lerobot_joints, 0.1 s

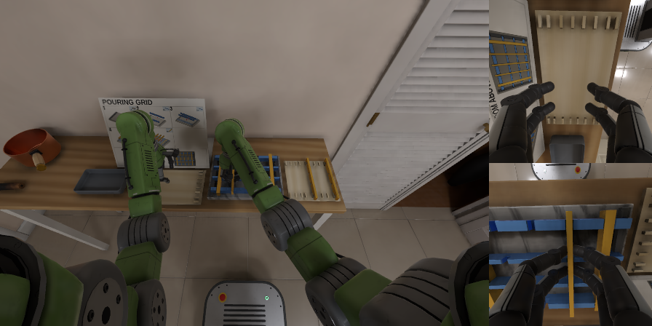R joints -29 15 49 41 48 -130 -14, 536 53 50, 1 1 -100, 0 100 1, 1, tips 18 -9 146, 18 8 146, -18 8 146, -18 -9 146. L joints 15 1 56 58 114 155 98, 523 321 88, 0 0 -100, -100 0 0, 50, tips 19 33 147, 18 -33 147, -18 -33 147, -18 33 147. Torso joints 761. Base. Camera 108 2 719, 60 1 -80, 1 -100 0
{"right_j1.pos": -28.7, "right_j2.pos": 14.9, "right_j3.pos": 48.6, "right_j4.pos": 41.0, "right_j5.pos": 47.6, "right_j6.pos": -130.3, "right_j7.pos": -14.0, "right_grip.pos": 1, "right_thumb_x.pos": 18.4, "right_thumb_y.pos": -8.7, "right_thumb_z.pos": 145.6, "right_index_x.pos": 18.4, "right_index_y.pos": 8.5, "right_index_z.pos": 145.8, "right_middle_x.pos": -18.4, "right_middle_y.pos": 8.5, "right_middle_z.pos": 145.8, "right_ring_x.pos": -18.4, "right_ring_y.pos": -8.8, "right_ring_z.pos": 145.7, "left_j1.pos": 15.5, "left_j2.pos": 1.4, "left_j3.pos": 56.5, "left_j4.pos": 58.1, "left_j5.pos": 113.6, "left_j6.pos": 155.1, "left_j7.pos": 98.3, "left_grip.pos": 39, "left_thumb_x.pos": 18.5, "left_thumb_y.pos": 32.8, "left_thumb_z.pos": 146.8, "left_index_x.pos": 18.4, "left_index_y.pos": -32.8, "left_index_z.pos": 146.7, "left_middle_x.pos": -18.4, "left_middle_y.pos": -32.9, "left_middle_z.pos": 146.5, "left_ring_x.pos": -18.4, "left_ring_y.pos": 32.8, "left_ring_z.pos": 146.8, "t1.pos": 761.0, "forward.pos": 0.0, "left.pos": 0.0, "turn_left.pos": 0.0}

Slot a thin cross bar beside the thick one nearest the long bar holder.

{"right_j1.pos": -28.6, "right_j2.pos": 14.9, "right_j3.pos": 47.4, "right_j4.pos": 41.4, "right_j5.pos": 46.6, "right_j6.pos": -128.7, "right_j7.pos": -15.2, "right_grip.pos": 0, "right_thumb_x.pos": 18.4, "right_thumb_y.pos": 17.1, "right_thumb_z.pos": 129.6, "right_index_x.pos": 18.4, "right_index_y.pos": -28.3, "right_index_z.pos": 120.0, "right_middle_x.pos": -18.4, "right_middle_y.pos": -29.0, "right_middle_z.pos": 119.5, "right_ring_x.pos": -18.4, "right_ring_y.pos": 26.9, "right_ring_z.pos": 120.0, "left_j1.pos": 15.4, "left_j2.pos": 1.4, "left_j3.pos": 56.5, "left_j4.pos": 58.1, "left_j5.pos": 113.6, "left_j6.pos": 155.1, "left_j7.pos": 98.3, "left_grip.pos": 39, "left_thumb_x.pos": 18.5, "left_thumb_y.pos": 32.9, "left_thumb_z.pos": 146.8, "left_index_x.pos": 18.4, "left_index_y.pos": -33.2, "left_index_z.pos": 146.7, "left_middle_x.pos": -18.4, "left_middle_y.pos": -33.1, "left_middle_z.pos": 146.4, "left_ring_x.pos": -18.4, "left_ring_y.pos": 33.2, "left_ring_z.pos": 147.0, "t1.pos": 761.0, "forward.pos": -0.2, "left.pos": 0.0, "turn_left.pos": 0.0}
